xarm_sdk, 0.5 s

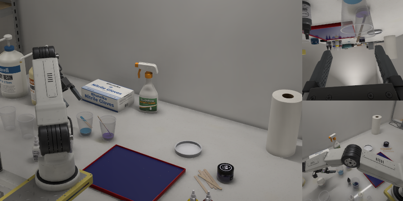R 521 278 140, -3 -76 -65, 100 -3 -1, 68. Camera -836 -909 1035, 76 46 -45, 52 -85 1
arm.set_servo_cartesian([520.7, 278.1, 139.7, -179.6, 49.1, 88.6])
arm.set_gripper_position(850)

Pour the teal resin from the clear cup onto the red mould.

arm.set_servo_cartesian([523.7, 283.0, 123.6, -180.1, 50.2, 89.8])
